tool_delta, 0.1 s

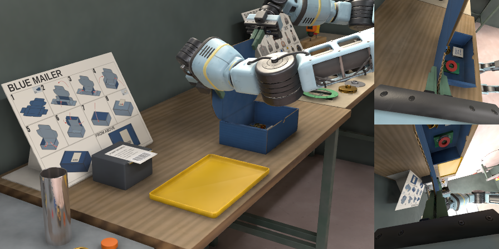R 209 388 1796, -41 55 -72, 85 -4 -52, 3. L 96 494 1613, 38 69 61, 85 0 -53, 3. Base. Camera 1436, 0 34 94, 100 0 0

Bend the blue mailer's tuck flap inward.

R500501500500500500497 L500499499500500500497 B500500500
